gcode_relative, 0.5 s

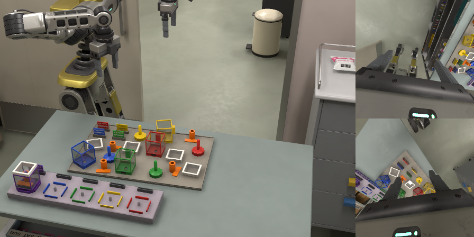R 240 -358 256, 0 0 -100, 41 91 0, 72. L 400 -53 307, 0 0 -100, 0 -100 0, 110. Base. Camera 895 -1863 1123, -21 80 -56, 97 25 0

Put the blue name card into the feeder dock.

T1 G91 G1 X-9.7 Y-61.9 Z-100.0 A0.1 B0.1 C-40.8 S60.0
